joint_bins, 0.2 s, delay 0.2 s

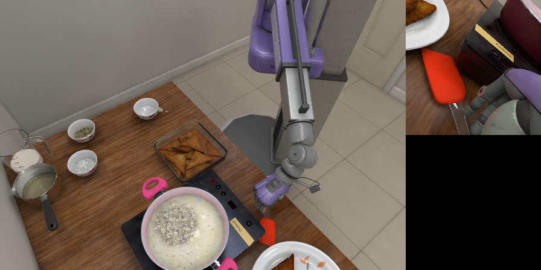R joints -98 73 164 -37 -57 74, 34 695 15, 0 0 -100, 75 66 0, 18, tips 16 26 121, 24 66 123, 6 51 121, -8 30 72, -17 31 64. Torso joints 688. Camera 178 1133 929, 10 -61 -78, -99 -16 0

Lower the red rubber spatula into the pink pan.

129 127 121 129 133 121 0 128 128 128 128 128 128 128 128 128 128 128 128 128 128 128 128
